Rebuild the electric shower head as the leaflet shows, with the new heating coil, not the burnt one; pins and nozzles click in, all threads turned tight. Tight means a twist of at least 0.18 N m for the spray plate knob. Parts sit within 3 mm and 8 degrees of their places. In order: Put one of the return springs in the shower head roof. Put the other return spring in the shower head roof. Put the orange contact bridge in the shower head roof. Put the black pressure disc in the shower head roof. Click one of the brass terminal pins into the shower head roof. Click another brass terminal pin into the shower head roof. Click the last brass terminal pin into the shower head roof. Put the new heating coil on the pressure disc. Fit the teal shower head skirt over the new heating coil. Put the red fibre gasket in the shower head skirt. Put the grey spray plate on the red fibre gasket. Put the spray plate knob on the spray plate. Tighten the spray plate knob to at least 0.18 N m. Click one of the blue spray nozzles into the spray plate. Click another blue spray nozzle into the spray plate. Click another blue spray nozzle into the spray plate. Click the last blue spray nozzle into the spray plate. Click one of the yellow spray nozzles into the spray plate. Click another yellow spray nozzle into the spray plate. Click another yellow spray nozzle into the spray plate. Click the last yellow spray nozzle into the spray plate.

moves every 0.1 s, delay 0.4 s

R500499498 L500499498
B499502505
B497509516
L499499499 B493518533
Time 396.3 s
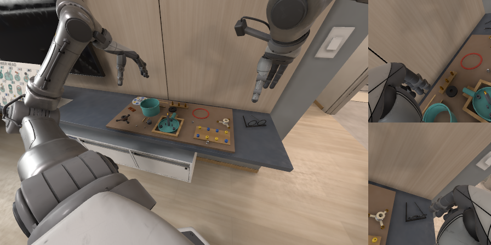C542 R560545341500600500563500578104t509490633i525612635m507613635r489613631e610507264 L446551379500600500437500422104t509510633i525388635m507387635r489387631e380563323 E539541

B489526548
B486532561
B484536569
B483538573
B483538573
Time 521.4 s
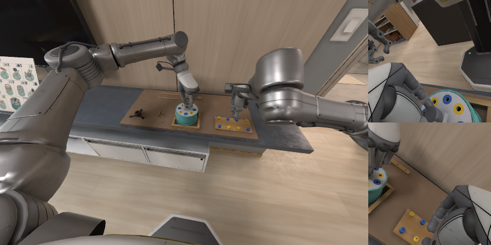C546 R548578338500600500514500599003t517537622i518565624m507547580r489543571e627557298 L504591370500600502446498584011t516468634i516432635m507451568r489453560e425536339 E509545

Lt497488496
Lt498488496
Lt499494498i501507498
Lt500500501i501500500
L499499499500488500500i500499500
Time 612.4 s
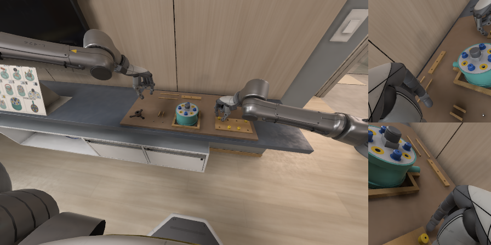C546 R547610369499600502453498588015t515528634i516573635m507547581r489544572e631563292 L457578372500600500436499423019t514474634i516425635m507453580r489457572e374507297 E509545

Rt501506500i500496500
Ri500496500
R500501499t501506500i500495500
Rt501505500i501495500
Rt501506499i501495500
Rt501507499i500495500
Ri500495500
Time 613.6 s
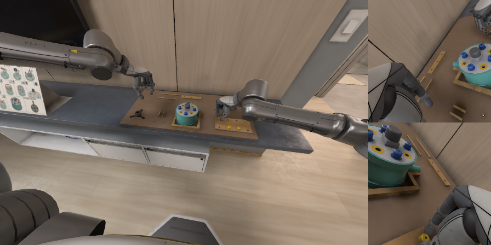C546 R547610369499600502453498588003t516536635i517564636m507547581r489544572e631563293 L457578372500600500436499423019t514474634i516425635m507453580r489457572e374507297 E509545

R500497499t501513496m500500497r500500497
R500494499t500511497i501491497m500500497r500500497
R500491499t500507498i500494498m500500497r500500497
R498485498500498500500t500506499i500495499m500500497r500501497
R493476498500495500500t500506499i501495499m500500497
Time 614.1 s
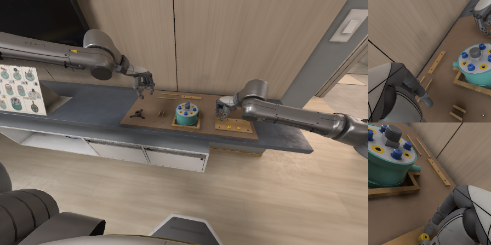C546 R547610369499600502453498588002t516537634i517563635m507547576r489544567e631562292 L457578372500600500436499423019t514474634i516425635m507453580r489457572e374507297 E509545

R485472497500490500500t500506499
R475474495500485500500t500506498
R469479494500482500500
R468482494500481500500
R469484494500481500500
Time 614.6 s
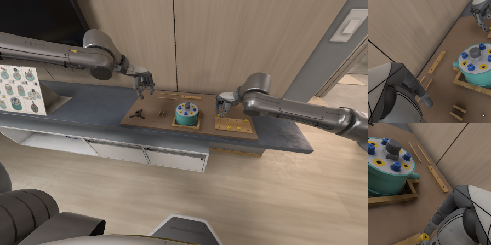C546 R544602368499600502447498585003t516537635i517563636m507547571r489545563e631557294 L457578372500600500436499423019t514474634i516425635m507453580r489457572e374507297 E509545

R469486493500481500500e483488516
R469487493500481500500
R468487493500480501500
R467487494500481501500
R465489493500482500500t500506499i501494498m500500501r500500501
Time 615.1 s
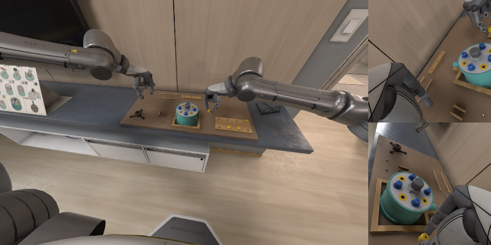C546 R530594366499600501424498565002t516537634i517563636m507547571r489545563e625552300 L457578372500600500436499423019t514474634i516425635m507453580r489457572e374507297 E509545

R470497494500485500500t500507498i501492497m500501500r500501500
R482509496500489501500t500506498i501494498r500501499
R494514498500494501500t500506498
Rt500506499r500499500
R501501498t500506499m500499500
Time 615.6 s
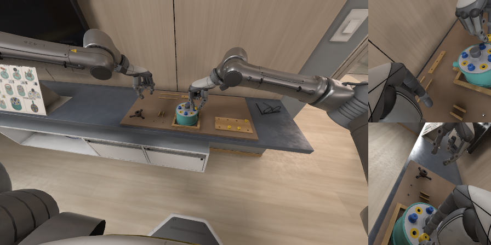C546 R511588363499600501406498535003t516536634i517563635m507548571r489545563e612547311 L457578372500600500436499423019t514474634i516425635m507453580r489457572e374507297 E509545

Rt500506499i500495499
hold
R500500500
R500503500
R500505500
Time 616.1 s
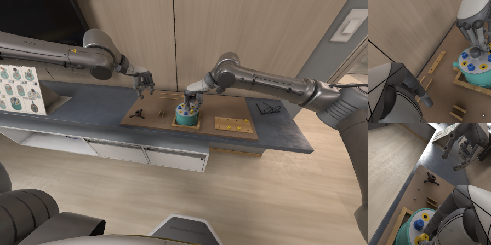C546 R509592362498600500404498529003t516536635i518563635m507548571r489545563e610550311 L457578372500600500436499423019t514474634i516425635m507453580r489457572e374507297 E509545

R500505500
R501503499
hold
hold
hold
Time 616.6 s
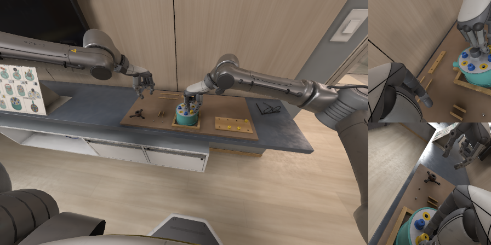C546 R509593362498600500404498530003t516536635i517563636m507547571r489545563e610551311 L457578372500600500436500423019t514474634i516425635m507453580r489457572e374507297 E509545

R500500499500500499500t500503499i501497499
Rt500501500i500499500
Rt500499500i500501500
R501499499
Rt500499500i500501500
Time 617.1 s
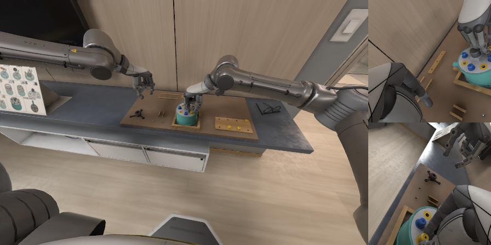C546 R509594362498600500405498530003t516536635i517563636m507547571r489545563e610551311 L457578372500600500436500423019t514474634i516425635m507453580r489457572e374507297 E509545

R501498499t500499500i500502500
R501493499t499496500i499505500
R501488499
R501490499t500498500m500500502r500499504
Rt500501500r500499506
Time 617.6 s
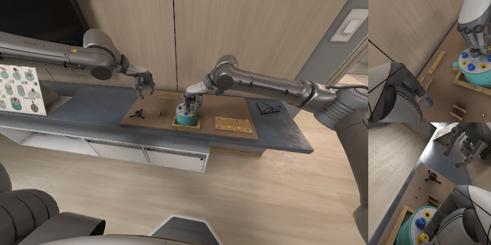C546 R509594362499600500404499530005t516534635i517564636m507547571r489545563e610551312 L457578372500600500436499423019t514474634i516425635m507453580r489457572e374507297 E509545

Rt500501499m500498505r500499506
Ri500499499m500498505r500500504
Rt501504500i501496500m499501507r500500503
R499499498500498499500t501505500i501494500
R499500498500497499500
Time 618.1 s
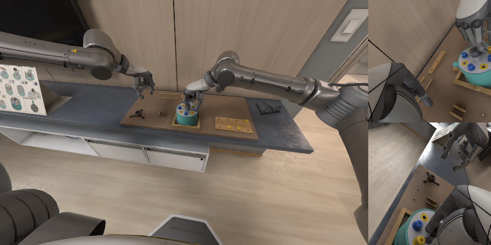C546 R509591363499600500404499530010t515532635i516570636m507547574r489544569e610549312 L457578372500600500436500423019t514474634i516425635m507453580r489457572e374507297 E509545

R499500498500498499500t501505500i500494500
Ri500494500
R501500499t501504500i501494500
R501502499t501505500i501494499
R501507499
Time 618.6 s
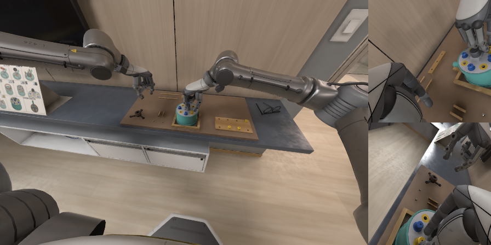C546 R509591362500600500404500527002t516537634i517564636m506547580r489544571e609549312 L457578372500600500436500423019t514474634i516425635m507453580r489457572e374507297 E509545

R501511499t501504500
R501515498t500503499i500496499m500500499
R501519499t501508497i502491497m500500497r500500497e498508501
R500520499t501513495i502487495m500500496
Rt501513495r500500497
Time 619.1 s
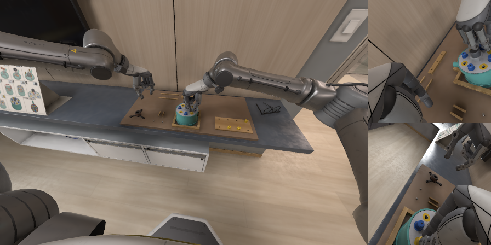C546 R509592363500600501404500527000t517542635i518557636m506547580r489544572e609550312 L457578372500600500436500423019t514474634i516425635m507453580r489457572e374507297 E509545

Rt501512496m500500497r500500497
Rt501513496m500500497r500500497
R501516499t501513496i502490496
R501506499t500506498i501497499m501500500r499500500
R503494499t499495500i499509501m500499504r500500503
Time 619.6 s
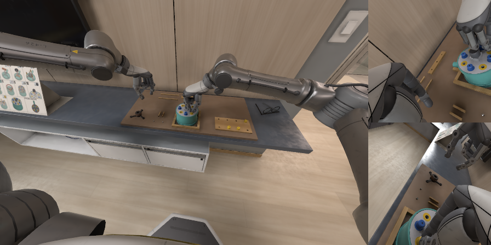C545 R509593363500600502404499527000t517542634i518554635m506548576r489544568e609550313 L457578373500600500436500423019t514474634i516425635m507453580r489457572e374508298 E509545

R509485497499505500500t498487500i498518500m500500506r500500505
R519480494500512501500t498486500i498517500m500500505
R535488490501522501500r500500503
R547502488501530501500t499496500r500500501
R553512488500536500500
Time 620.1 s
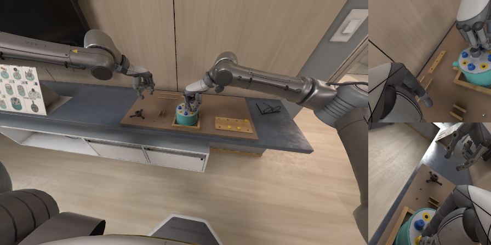C546 R510590362500600500404500529001t516538634i518562635m507547578r489543569e610548311 L457578372500600499436499423019t514474634i516425635m507453580r489457572e374507296 E509545

R552515489500539500500
R550516489500540500500
R550516489501540501500
R550517489501537500500
R547517490500532500500
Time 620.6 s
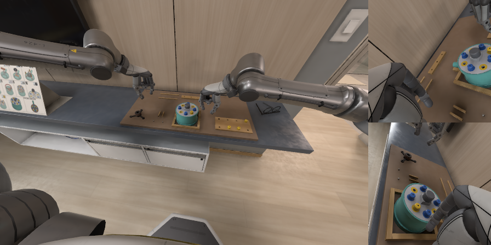C546 R530591358500600501428499569016t515528634i517572635m507547580r489544571e625548301 L457578372500600500436500423019t514474634i516425635m507453580r489457572e374507297 E509545

R536517492500523499500
R523516495500514499500e507506490
R511511497e502504496
Re500501500
hold
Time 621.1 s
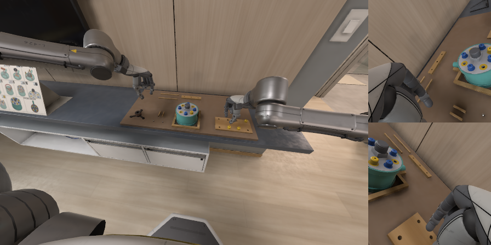C546 R554599354499600502483497598016t515528634i517572635m507547580r489544571e638554286 L457578372500600500436500423019t514474634i516425635m507453580r489457572e374507297 E509545

hold
R500498500500500500500
hold
hold
R499500500
